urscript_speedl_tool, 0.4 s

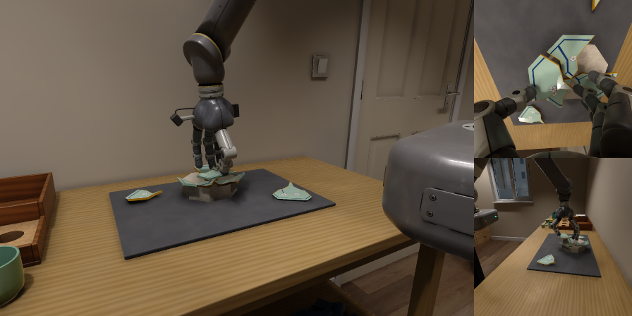R -46 207 700, 7 99 9, -41 -5 91, 68, tips 0 -41 160, 30 73 178, 0 50 180, -30 73 178. Base. Camera 299, 0 25 97, 100 0 0

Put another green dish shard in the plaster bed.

speedl(in_tool([0.004, -0.001, 0.036, 0.01, -0.03, 0.02]), a=5)
rq_move(166)
set_thumb([0.000, 0.000, 0.000])
set_index([0.000, 0.000, 0.000])
set_middle([0.000, 0.000, 0.000])
set_ring([0.000, 0.000, 0.000])
set_base([0.000, 0.000, 0.000])
